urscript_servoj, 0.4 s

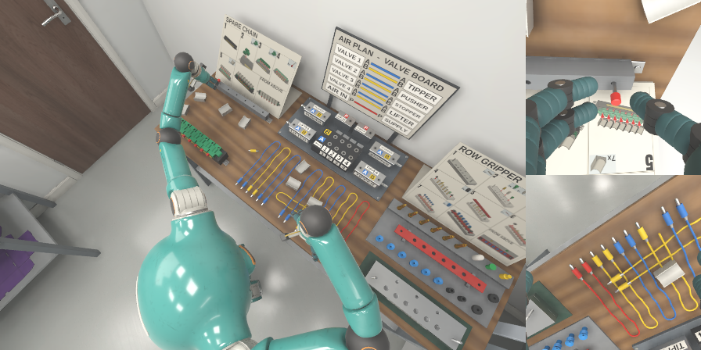R joints 126 39 -56 103 112 -108 8, 372 11 1087, 0 0 -100, 0 100 0, 126, tips 0 -75 146, 12 74 147, -12 74 147. L joints -2 72 72 73 -125 100 79, 265 819 972, 30 30 -91, -54 83 10, 25, tips 0 22 145, 12 -20 147, -12 -20 147. Torso joints 407. Base. Camera 251 -62 1905, 8 36 -93, 93 -35 -6
servoj([2.1994, 0.6832, -0.9687, 1.7963, 1.9561, -1.8900, 0.1438]) # right
rq_move(0) # right
set_thumb([0.000, -0.075, 0.146]) # right
set_index([0.012, 0.074, 0.147]) # right
set_middle([-0.012, 0.074, 0.147]) # right
servoj([-0.0307, 1.2574, 1.2495, 1.2795, -2.1867, 1.7437, 1.3727]) # left
rq_move(204) # left
set_thumb([0.000, 0.022, 0.145]) # left
set_index([0.012, -0.020, 0.147]) # left
set_middle([-0.012, -0.020, 0.147]) # left
set_torso([0.407])
set_base([0.000, 0.000, 0.0000])

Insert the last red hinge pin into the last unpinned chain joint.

servoj([0.2943, 1.5096, 0.8131, 0.7516, -2.1881, 1.6427, 1.6663]) # left
rq_move(203) # left
set_thumb([0.000, 0.022, 0.146]) # left
set_index([0.012, -0.021, 0.147]) # left
set_middle([-0.012, -0.021, 0.147]) # left
set_base([0.000, 0.000, 0.0001])
